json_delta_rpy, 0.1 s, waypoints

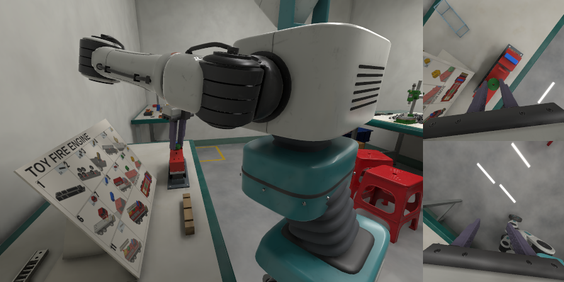R 380 -329 202, 0 0 -100, -99 -16 0, 77. L 511 75 139, 19 5 -98, 26 -97 0, 33. Base. Camera -163 450 395, 73 -61 -30, -64 -77 -1

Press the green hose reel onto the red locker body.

{"right": {"position": {"x": -0.3, "y": -0.1, "z": -0.1}, "rotation": {"roll": 0.1, "pitch": 0.0, "yaw": 0.1}}, "left": {"position": {"x": 0.1, "y": -0.9, "z": -5.3}, "rotation": {"roll": -0.1, "pitch": 0.0, "yaw": 0.0}, "grip": 0.00}, "base": {"forward": 0.0, "left": -0.1, "turn_left": 0.0}}
